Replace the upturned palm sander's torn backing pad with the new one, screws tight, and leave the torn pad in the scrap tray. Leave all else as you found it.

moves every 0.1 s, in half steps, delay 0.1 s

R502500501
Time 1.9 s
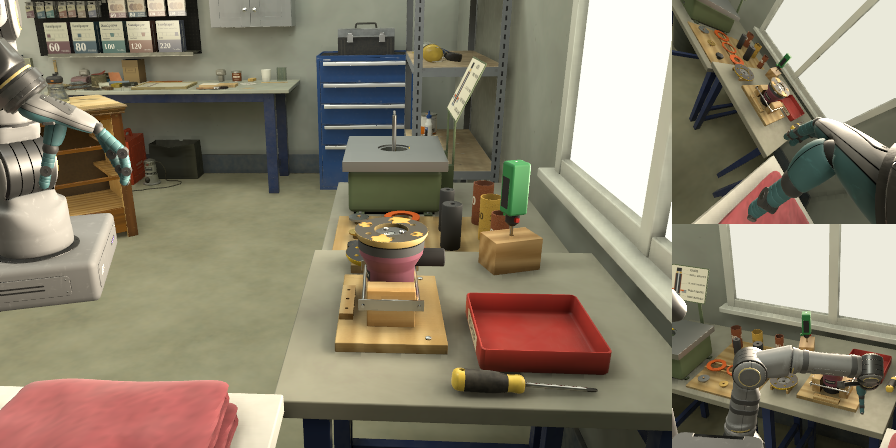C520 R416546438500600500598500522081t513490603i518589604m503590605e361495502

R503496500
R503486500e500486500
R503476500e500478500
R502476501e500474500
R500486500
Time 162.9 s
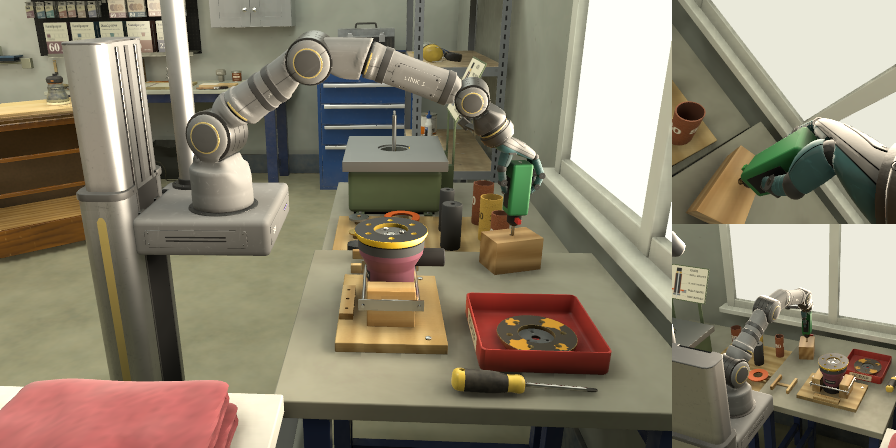C520 R590583539502600500599498511036t513514604i518563605m503563605e488518542

Rt500499500i500501500m500501500
Rt500499500i500501500m500501500
Rt500499500i500502500m500502500
Rt500499500i500502500m500502500
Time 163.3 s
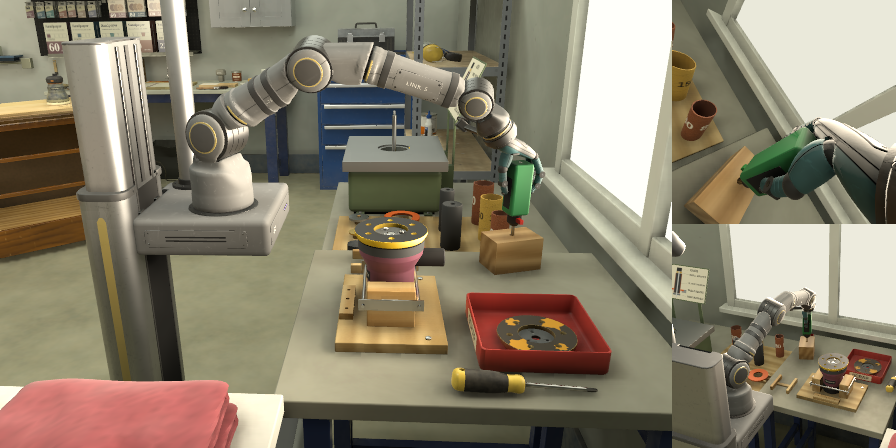C520 R590583538502600500597498523040t513512605i518565605m503564605e488520539

Rt499495500i500506500m500505500
Rt499489499i500512500m500510500
Rt499487499i500516500m500511500
Rt500493500i500508500
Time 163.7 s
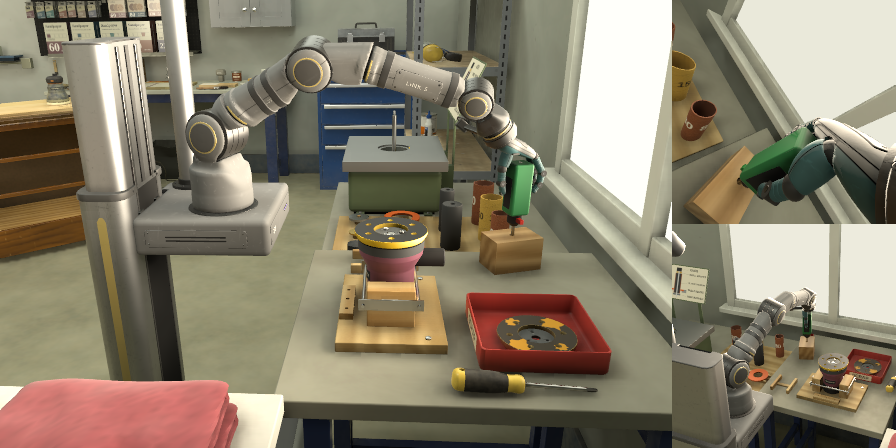C520 R590583538503600500597497523061t513502604i518578605m503574606e488520539

R500500500t500499500i500501500
Ri500497500
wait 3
R500484500t500497500i500503500m500503500
R500466500
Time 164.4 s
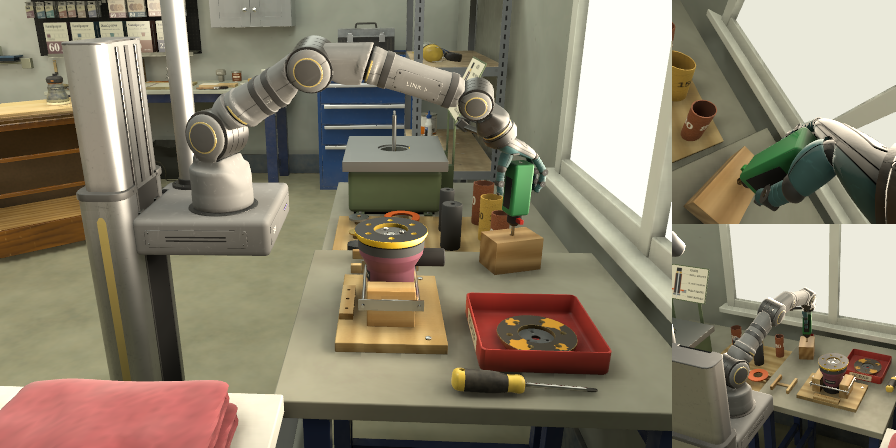C520 R590583538502600500597497523064t513501604i518578605m503578605e488520539

R500436500
R498414499
R498398499
R498394499
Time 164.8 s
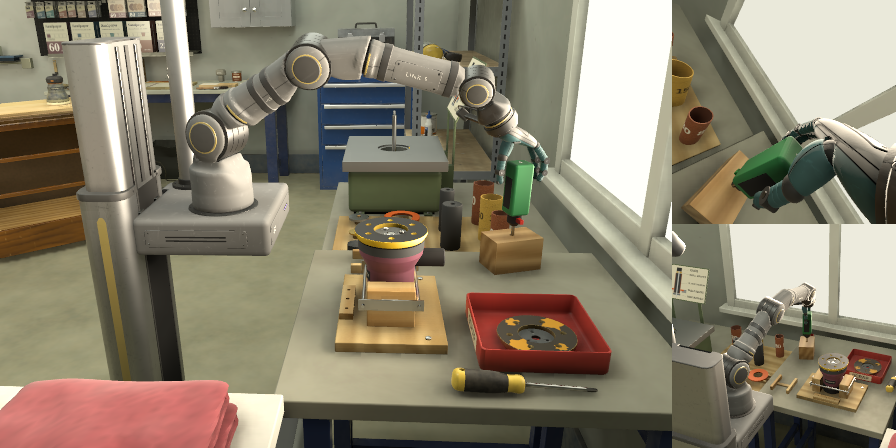C520 R590575539503600500597497523070t512498604i518581605m503580605e487519540

R500410500
R500432500
R500460500
R498480499
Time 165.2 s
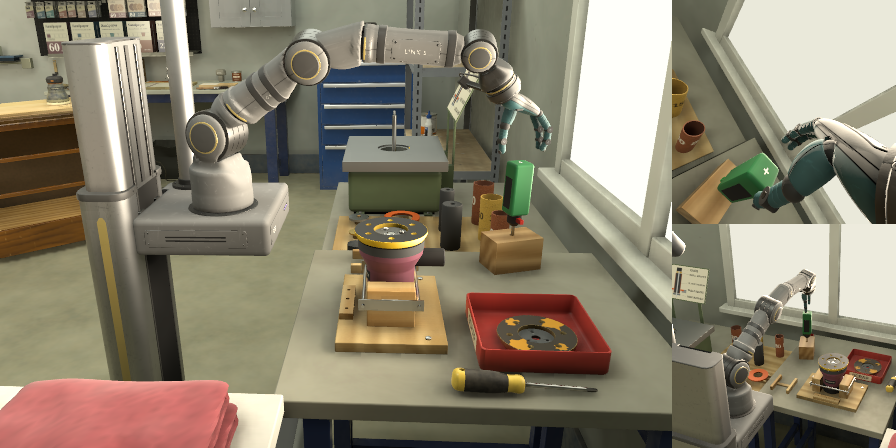C520 R590559539502600500597497523070t512498604i518581605m503580605e487518542

hold
hold
hold
hold
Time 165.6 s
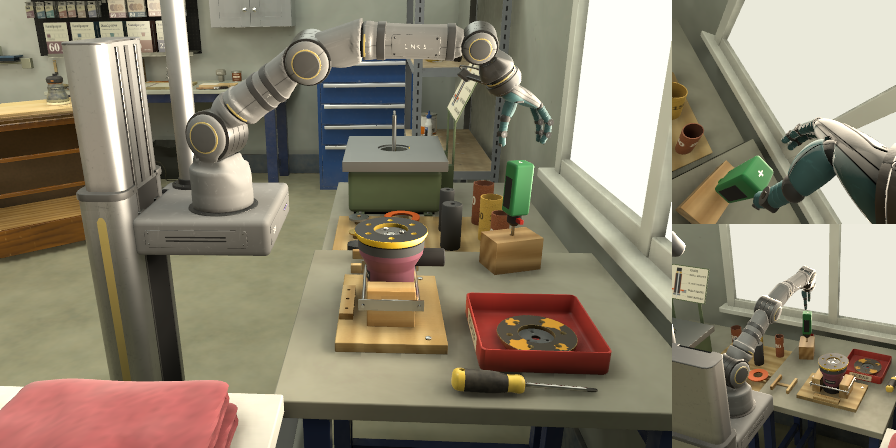C520 R590558538502600500597498523070t512498604i518581605m503580605e487517542

hold
hold
hold
hold
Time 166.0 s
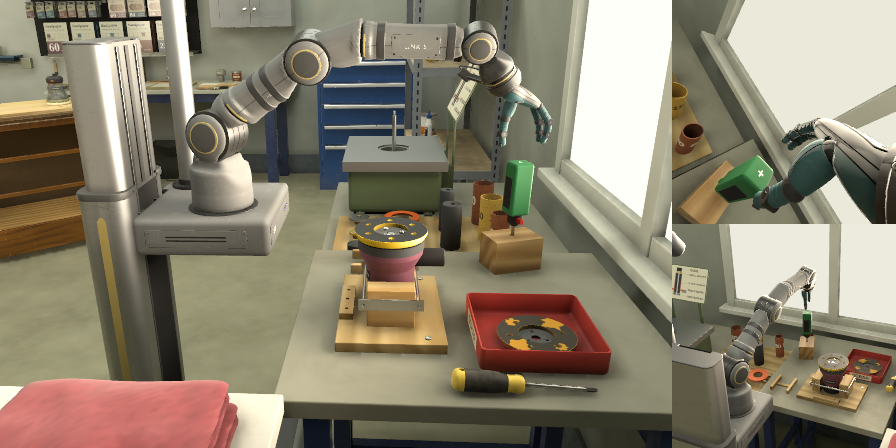C520 R590558538502600500597498523070t512498604i518581605m503580605e487517542

hold
hold
hold
hold
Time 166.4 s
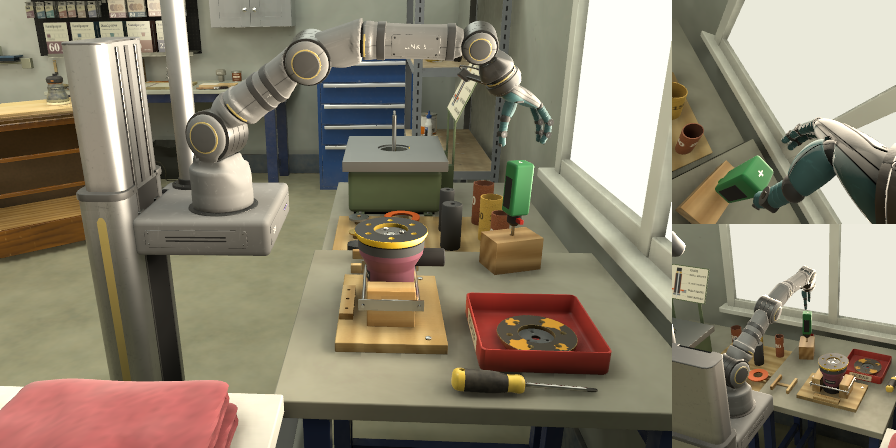C520 R590558538502600500597497523070t512498604i518581605m503580605e487517542

done
